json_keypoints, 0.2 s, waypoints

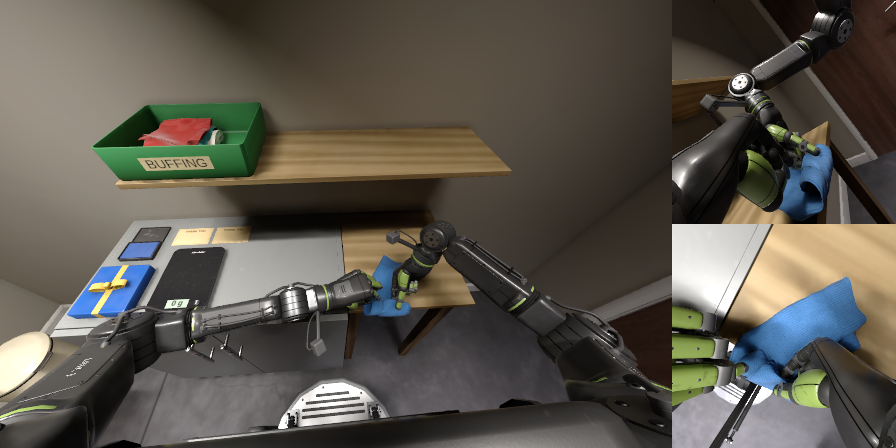R 334 -196 835, -76 28 -58, 62 9 -78, 0, tips 15 44 125, 15 66 125, 7 45 63, -10 43 56, -22 42 51. L 344 -135 868, 15 -66 -74, -16 72 -68, 0, tips 21 -44 80, 17 -48 125, 6 -43 74, -10 -40 66, -22 -38 60. Base. Camera 101 -7 1441, 66 -5 -75, -8 -100 0
{"right": {"points": [425.3, -230.0, 904.9, 327.4, -197.1, 842.9, 339.9, -195.3, 827.4], "thumb": [14.7, 43.6, 125.4], "index": [15.3, 65.9, 125.3], "middle": [6.6, 44.9, 62.8], "ring": [-10.1, 42.7, 55.7], "little": [-21.9, 42.0, 51.0]}, "left": {"points": [325.6, -55.6, 956.1, 342.3, -127.6, 861.0, 345.5, -142.0, 874.6], "thumb": [20.8, -44.0, 80.2], "index": [17.2, -47.9, 124.6], "middle": [6.0, -43.5, 74.1], "ring": [-10.1, -40.3, 66.2], "little": [-21.9, -38.4, 60.2]}, "base": [0.0, 0.0, 0.000]}

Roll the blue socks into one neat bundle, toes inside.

{"right": {"points": [431.6, -237.2, 902.9, 335.0, -198.5, 842.2, 347.7, -197.4, 826.1], "thumb": [16.3, 58.1, 120.5], "index": [16.9, 53.6, 121.8], "middle": [6.6, 44.6, 63.2], "ring": [-9.7, 41.4, 56.6], "little": [-21.5, 42.0, 51.0]}, "left": {"points": [326.3, -68.9, 954.4, 343.4, -140.6, 859.2, 346.5, -155.0, 872.7], "thumb": [21.3, -44.6, 80.8], "index": [17.0, -47.9, 124.8], "middle": [5.9, -43.7, 73.9], "ring": [-10.1, -40.4, 66.5], "little": [-21.8, -38.4, 60.1]}}
